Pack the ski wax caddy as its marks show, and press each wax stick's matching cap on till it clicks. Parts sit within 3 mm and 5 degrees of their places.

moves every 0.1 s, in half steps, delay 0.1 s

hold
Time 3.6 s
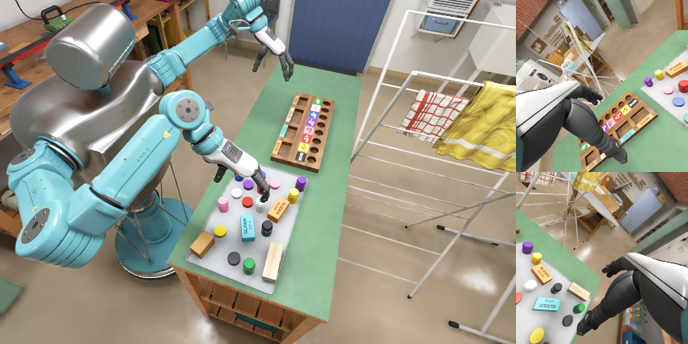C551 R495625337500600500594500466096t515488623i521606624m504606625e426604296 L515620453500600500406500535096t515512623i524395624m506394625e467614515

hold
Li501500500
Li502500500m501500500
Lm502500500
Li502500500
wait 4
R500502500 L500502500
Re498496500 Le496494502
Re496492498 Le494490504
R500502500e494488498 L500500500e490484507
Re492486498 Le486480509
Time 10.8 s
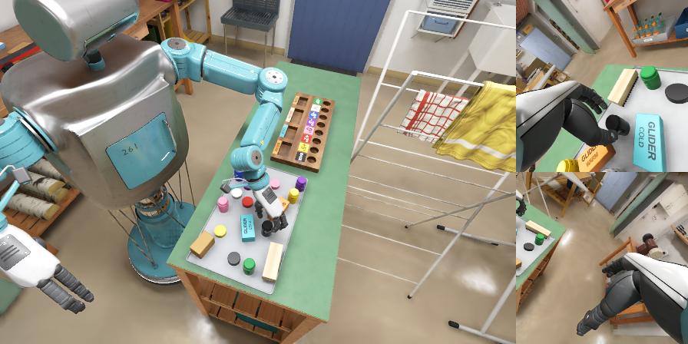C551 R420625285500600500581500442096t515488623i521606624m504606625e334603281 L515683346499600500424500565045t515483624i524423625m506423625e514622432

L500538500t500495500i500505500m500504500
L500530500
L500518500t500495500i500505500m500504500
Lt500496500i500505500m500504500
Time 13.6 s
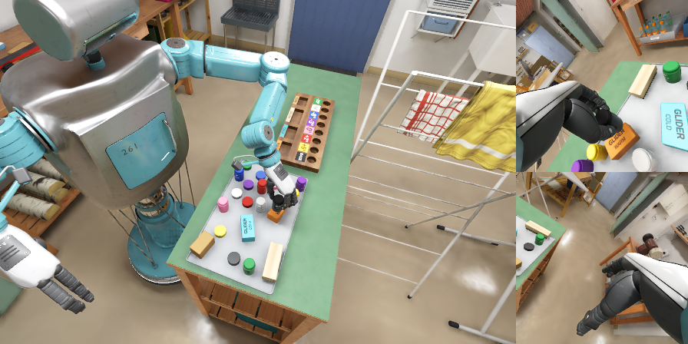C551 R420625285500600500581500442096t515488623i521606624m504606625e334603281 L524669360500600500422500562027t515475624i525433625m506432625e517615446

L557496595500494500500e485490595
L557500595500492500500
L557500595500492500500
L557500595500494500500
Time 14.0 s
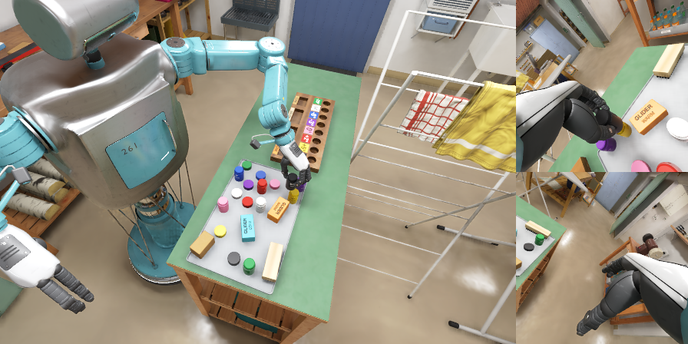C551 R420625285500600500581500442096t515488623i521606624m504606625e333603281 L536668380500600499419501558027t515475624i525433625m506432625e514612466

L557500595500494500500
L557502595500494500500
L559500594500494500500
L559506594500494500500
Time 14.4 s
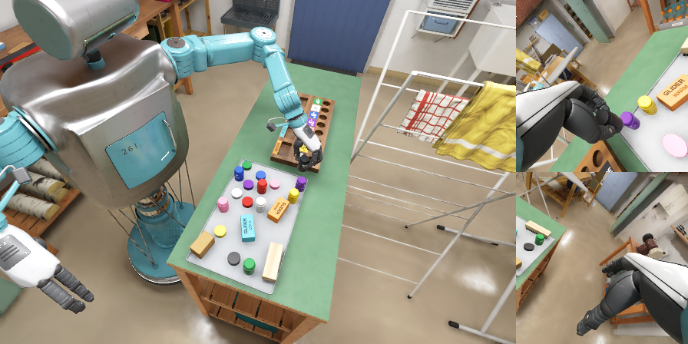C551 R420625285500600500581500442096t515488623i521606624m504606625e333603281 L548668400500600499416501555027t515475624i525433625m506432625e507611482

L556516593500494500500
L549534585500494500500
L542554568500494500500
L528562546500494500500
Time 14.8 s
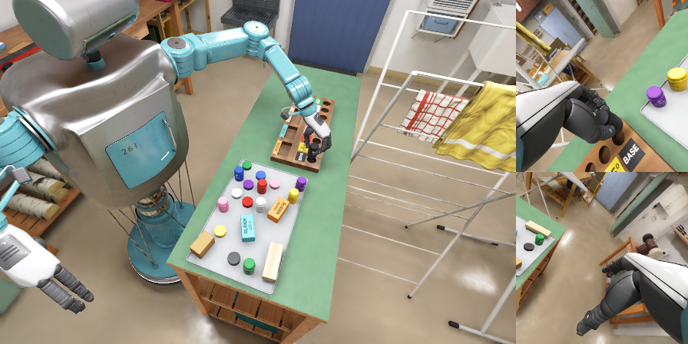C551 R420625285500600500581500442096t515488623i521606624m504606625e333603281 L559673418500600499414501551027t515475624i525433625m506432625e500611492

L513552521
L504532505
L500514500
hold
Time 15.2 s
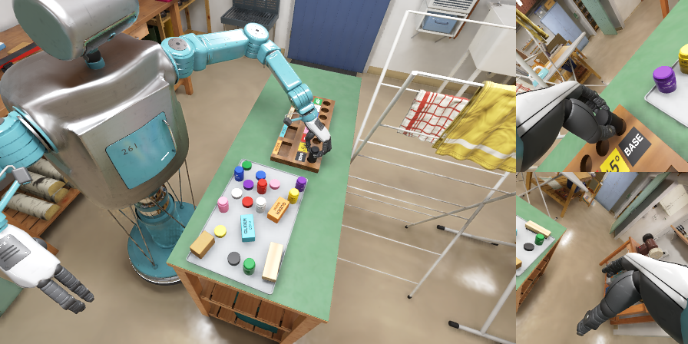C551 R420625285500600500581500442096t515488623i521606624m504606625e334603281 L562682423500600499413501550027t515475624i525433625m506432625e500613492

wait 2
L498502501
L498506501
L498510501
L500510500
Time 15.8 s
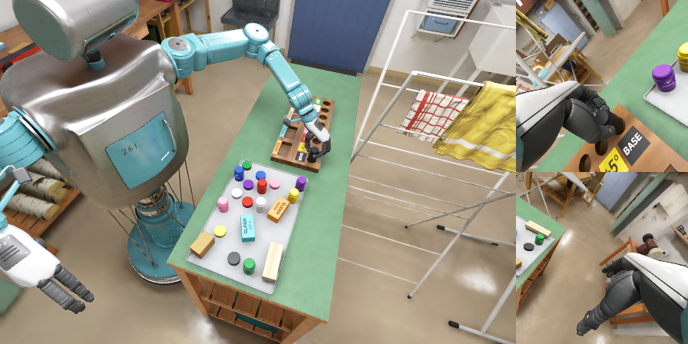C551 R420625285500600500581500442096t515488623i521606624m504606625e334603281 L562683423500600499413501550027t515475624i525433625m506432625e500613492

L500510500
L500510500
L500510500
L500510500
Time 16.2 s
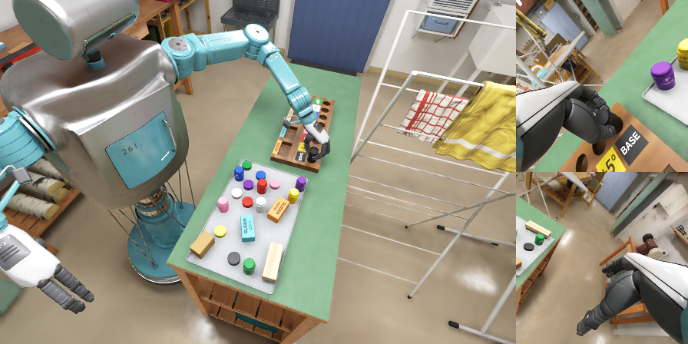C551 R420625285500600500581500442096t515488623i521606624m504606625e334603281 L561685423500600499413501550027t515475624i525433625m506432625e500614492

L500510500e503496497
L500510500
L500510500
L500510500
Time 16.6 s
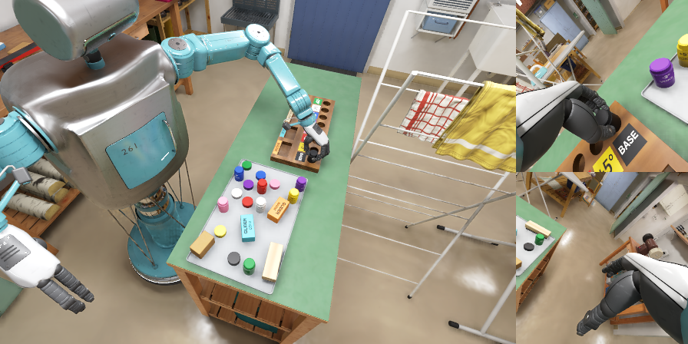C551 R420625285500600500581500442096t515488623i521606624m504606625e334603281 L562687423500600499413501550027t515475624i525433625m506432625e501613491

L500506500t504474492i497515496
hold
hold
hold
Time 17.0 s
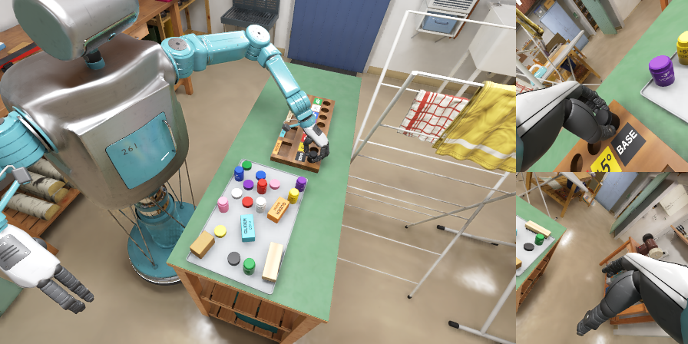C551 R420625285500600500581500442096t515488623i521606624m504606625e334603281 L562689423500600499413501550027t516475624i524433626m506432625e501614491

L500500500t502480494i498511496m500508497
Lt501493499i499504499m500503499
Lt500501500i500499500m500499500
Lt500501500i500499500m500499500
Lt500501500i500498500m500498500
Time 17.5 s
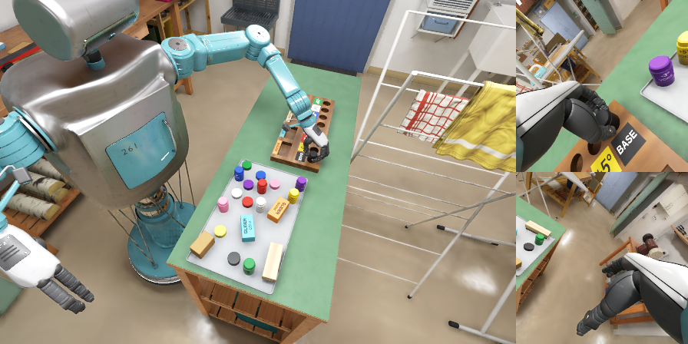C551 R420625285500600500581500442096t515488623i521606624m504606625e334603281 L562689423500600499413501550030t516477625i524431626m506431625e501614491

Lt500502500i500498500m500498500
Lt500505500i500494500m500494500
Lm500494500
Lm500497500
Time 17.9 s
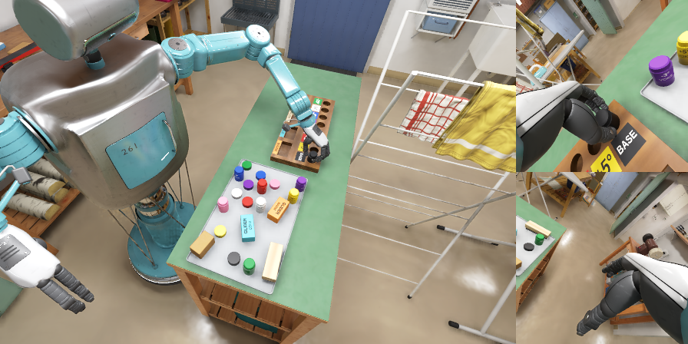C551 R420625285500600500581500442096t515488623i521606624m504606625e334603281 L562689423500600499413501550038t516480625i524427626m506427625e501614491

Lt500501500i500499500
hold
L500496500t500502500i500498500m500498500
L499482498t500506500i500494500m500493500
L497466497
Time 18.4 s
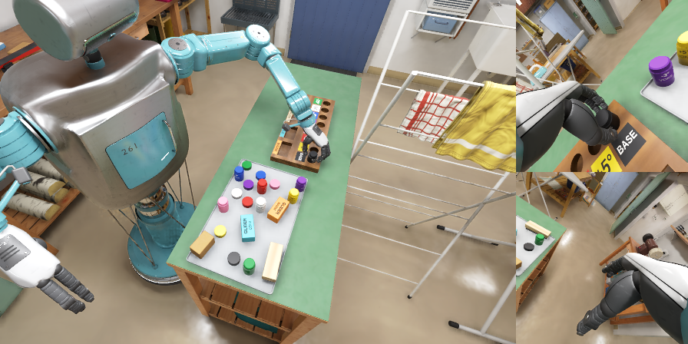C551 R420625285500600500581500442096t515488623i521606624m504606625e334603281 L561687423500600499413501550045t515483625i524423626m506423625e501613491

L485446486
L470432472
L450440451t500501500
L432458436501502502500
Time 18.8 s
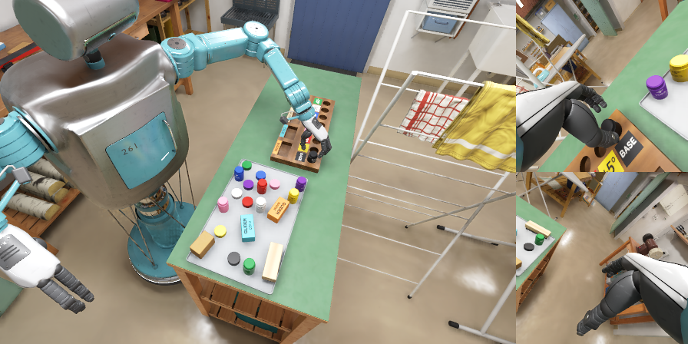C551 R420625285500600500581500442096t515488623i521606624m504606625e334603281 L555675417500600499413501549054t515487625i524419626m506418625e500611493

L423478427
L422492423500502500500
L420500423500502500500e530504456
L420500423e534504444
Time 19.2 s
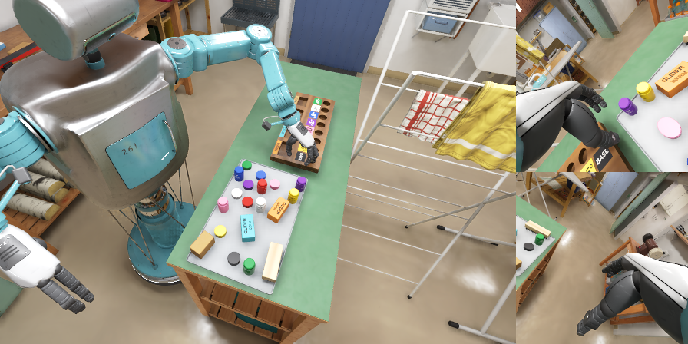C551 R420625285500600500581500442096t515488623i521606624m504606625e334603281 L541672403500600499414501551054t515488625i524419626m506418625e503612488

L420500423500502500500e536508436
L420502425
L422500425501502502500
L420500423
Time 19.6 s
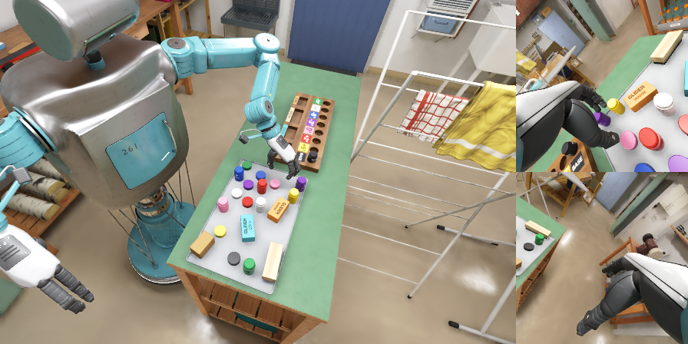C551 R420625285500600500581500442096t515488623i521606624m504606625e334603281 L524672387500600499414501551054t515488625i524419626m506418625e510614476

L420500423500502500500
L420500423e520514394
L420500425500502500500e512510389
L420500425e502512386
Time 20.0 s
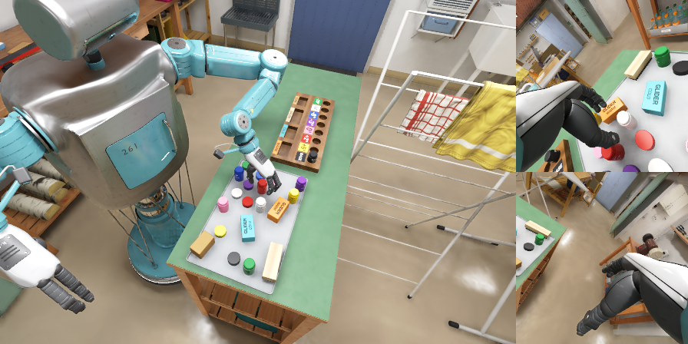C551 R420625285500600500581500442096t515488623i521606624m504606625e334603281 L505672369500600499415501552054t515488625i524419626m506418625e516618449

L420502423501504502500e491518385
L420500423e483514385
L420500425500502500500e475512386
L422500425e465512389
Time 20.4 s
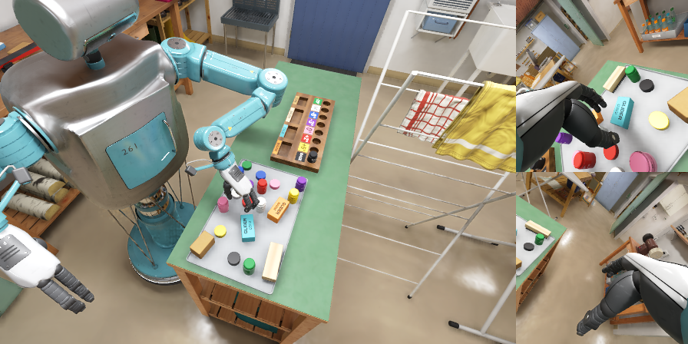C551 R420625285500600500581500442096t515488623i521606624m504606625e334603281 L490672355500600499416500554054t515488625i524419626m506418625e514621431

L420502425500502500500e454512393
L420504425500502500500e448512401
L426514430500502500500e446514413
L435524437500502500500e447518429
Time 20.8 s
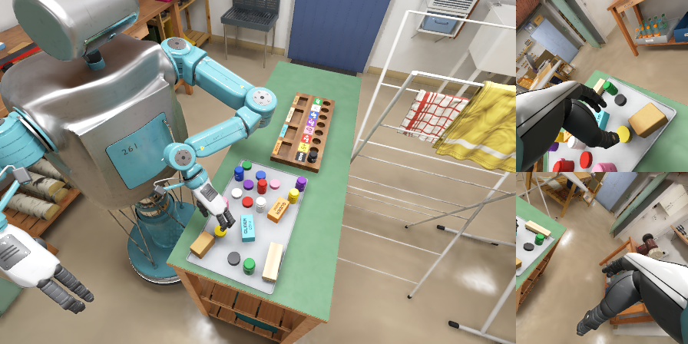C551 R420625285500600500581500442096t515488623i521606624m504606625e334603281 L473673339500600500416500555054t515488625i524419626m506418625e505623408

L457530459e460518456
L477530480
L491520492498502501500
hold
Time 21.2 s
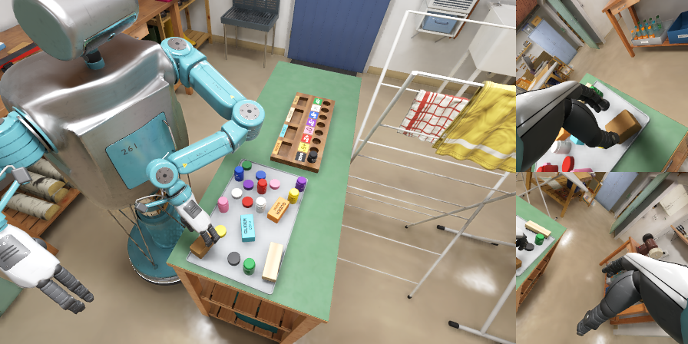C551 R420625285500600500581500442096t515488623i521606624m504606625e334603281 L465679332500600500417500555054t515488625i524419626m506418625e497626397

R500500500
hold
hold
L503514501
L503532501500498500500
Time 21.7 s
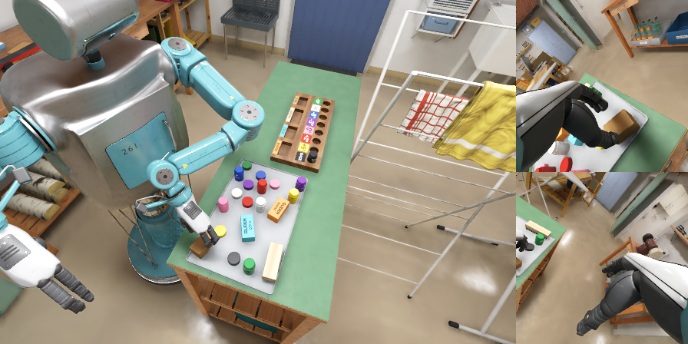C551 R420625285500600500581500442096t515488623i521606624m504606625e334603281 L465680331500600500417500556054t515488625i524419626m506418625e497627397

L501546502
L498548501t500497500i500503500m500502500
L498540501t500495500i500505500m500505500
L500528500
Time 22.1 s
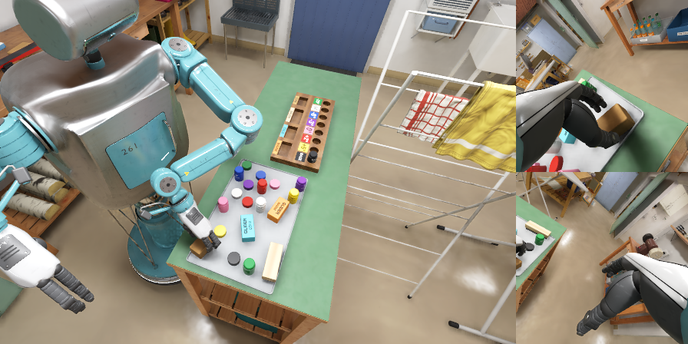C551 R420625285500600500581500442096t515488623i521606624m504606625e334603281 L465689332500600500417500555052t515487625i524420626m506419625e495632398

Lt500495500i500505500m500505500
L500504500t500496500i500506500m500505500
Lt500496500i500506500
Lt500496500i500506500m500504500
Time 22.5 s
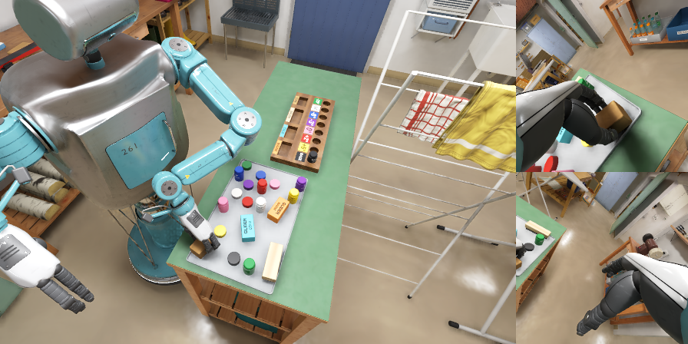C551 R420625285500600500581500442096t515488623i521606624m504606625e334603281 L466691332500600500417500555039t515481625i524427626m506426625e495634398

Lt500501500i500500499m500505500
Lt500496499i499503499m500501500
Lt500487497i499507498m500504498
Lt501478495i499511498m500507497
Lt501477495i499513498m500509497
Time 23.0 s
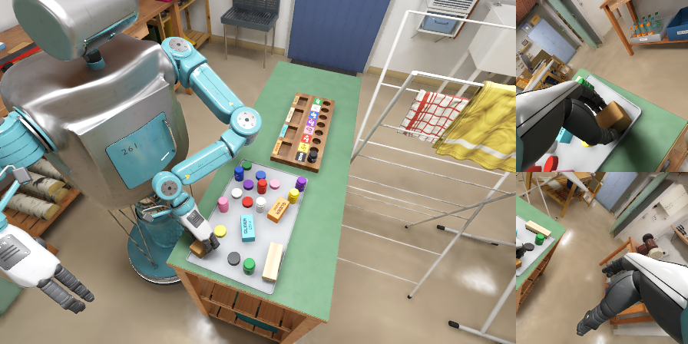C551 R420625285500600500581500442096t515488623i521606624m504606625e334603281 L466691332500600500417500555038t515481624i524428625m506427625e495634398

L500490500i499513497m500510497
L501474502e507480496
L509450508
L518426517t502478494
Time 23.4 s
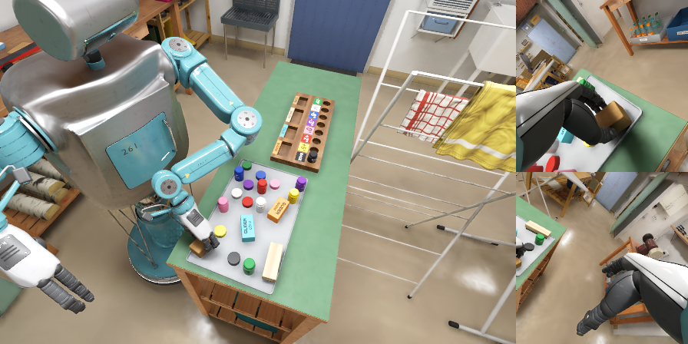C551 R420625285500600500581500442096t515488623i521606624m504606625e334603281 L465689332500600500417500555036t515479624i524429625m506428625e495632398

L536418532
L555428551502498499500
L570448565502496499500e554464573
L577470573500494500500e553472590
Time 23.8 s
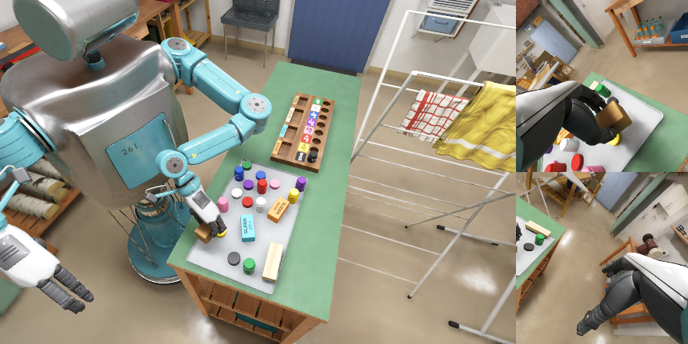C551 R420625285500600500581500442096t515488623i521606624m504606625e334603281 L473674339500600500416500555036t515479624i524429625m506428625e503624405

L581488579e549482602
L581498580500496500500e540488609
L583500580502496499500t503478494e531488614
L583498580502496499500e519486616
